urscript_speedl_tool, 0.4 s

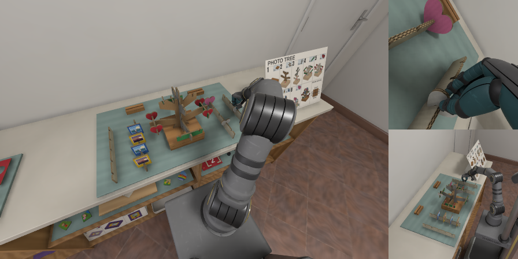R 226 511 575, 15 99 7, -40 -1 92, 2, tips 13 32 105, 18 47 106, 3 47 106. Base. Head -23 51. Camera 577, 0 78 63, 100 0 0

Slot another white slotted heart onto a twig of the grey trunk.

speedl(in_tool([0.039, -0.002, -0.130, -0.04, 0.00, -0.24]), a=5)
rq_move(255)
set_thumb([0.000, 0.000, 0.000])
set_index([0.000, 0.000, 0.000])
set_middle([0.000, 0.000, 0.000])
set_base([0.000, 0.000, 0.000])
set_head([0.00, 0.00])
